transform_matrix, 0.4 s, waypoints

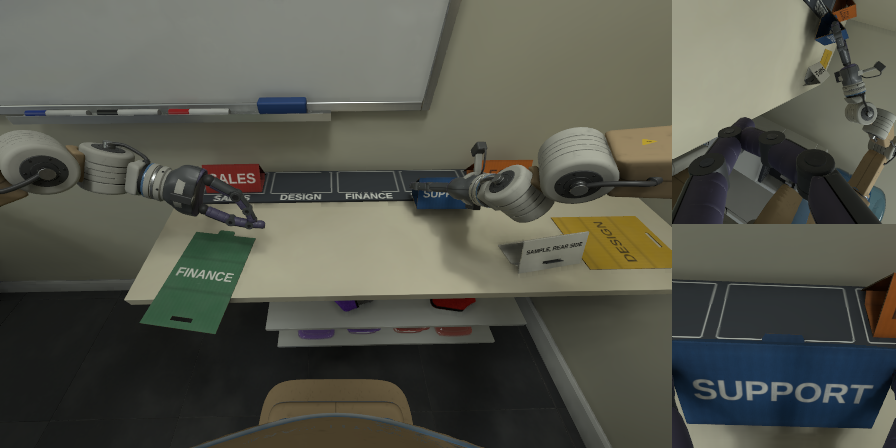R 570 -274 834, 79 1 -62, 1 -100 0, 126, tips 0 -83 140, 0 83 141. L 437 149 894, 1 -91 -41, 35 -38 86, 0, tips 0 -25 137, 0 -32 156. Base. Head 0 50. Camera 112 -1 1238, 64 0 -77, 0 -100 0
right matrix: 0.618 0.010 0.786 0.570 0.008 -1.000 0.006 -0.274 0.786 0.002 -0.618 0.834; gripper: 0.126; thumb: 0.000 -0.083 0.140; index: 0.000 0.083 0.141
left matrix: 0.938 0.346 0.014 0.437 0.153 -0.378 -0.913 0.149 -0.311 0.859 -0.408 0.894; gripper: 0.000; thumb: 0.000 -0.025 0.137; index: 0.000 -0.032 0.156
base: 0.000 0.000 0.000
head: -0.002 0.874

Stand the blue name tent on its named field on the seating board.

right matrix: 0.616 0.014 0.787 0.630 0.011 -1.000 0.009 -0.276 0.787 0.004 -0.616 0.832; thumb: 0.000 -0.076 0.144; index: 0.000 0.071 0.146
left matrix: 0.938 0.346 0.014 0.438 0.152 -0.376 -0.914 0.151 -0.311 0.859 -0.406 0.893; thumb: 0.000 -0.032 0.130; index: 0.000 -0.018 0.155
head: -0.003 0.874
